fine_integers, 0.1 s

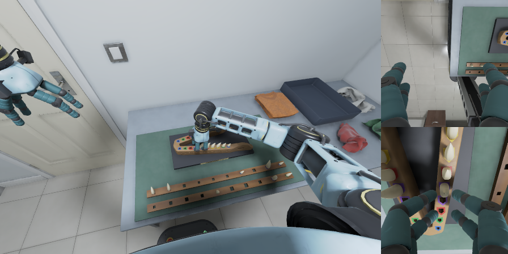R 467 -126 114, 0 7 -100, -100 2 0, 22, tips 18 -19 131, 19 19 131, -19 19 131, -19 -18 131. L 469 301 430, 0 0 -100, 0 -100 0, 112, tips 19 66 131, 19 -66 131, -19 -66 131, -19 66 131. Base. Head -12 52. Camera 128 -15 711, 60 -13 -79, -21 -98 0
46704,-12591,11396,-21676,22047,714,2167,1829,-1884,13068,1857,1903,13103,-1857,1858,13091,-1857,-1804,13090,46889,30136,42965,-31409,1,34,11170,1857,6610,13104,1857,-6610,13103,-1857,-6609,13103,-1857,6614,13101,0,0,0,-2097,9075

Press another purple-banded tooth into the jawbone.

45853,-14143,15440,-22605,21150,746,2374,1828,-1949,13065,1857,1994,13098,-1857,2050,13097,-1857,-1996,13097,46885,30159,42961,-31415,1,17,11170,1857,6610,13104,1857,-6610,13103,-1857,-6609,13103,-1857,6614,13101,-6,-1,0,-2099,9074
